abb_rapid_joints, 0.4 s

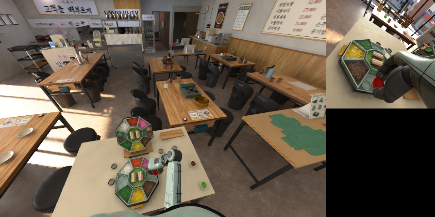R joints -32 -3 110 37 -103 -78, 303 282 915, 1 -1 -100, -51 86 -2, 30, tips 19 32 149, 30 81 150, 8 82 150, -14 51 67. Torso joints 773. Base. Head 38 40. Camera 96 52 1764, 60 47 -64, 61 -79 0
MoveAbsJ [-32.2,-2.7,110.1,37.2,-103.2,-78.3], vmax, fine, tool0;
g_MoveTo 30.5;
Set_thumb [19.1,31.6,148.6];
Set_index [30.4,80.7,149.8];
Set_middle [8.5,81.6,149.8];
Set_ring [-13.6,51.1,67.2];
Set_torso [773.5];
Set_base [0.0,0.0,0.0];
Set_head [37.9,40.0];

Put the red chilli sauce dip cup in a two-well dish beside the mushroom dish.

MoveAbsJ [-34.4,-4.3,111.1,37.5,-101.9,-77.6], vmax, fine, tool0;
g_MoveTo 15.7;
Set_thumb [19.6,38.6,147.3];
Set_index [30.2,77.8,149.3];
Set_middle [8.3,78.9,148.7];
Set_ring [-13.5,50.7,68.0];
Set_base [0.3,0.0,0.0];
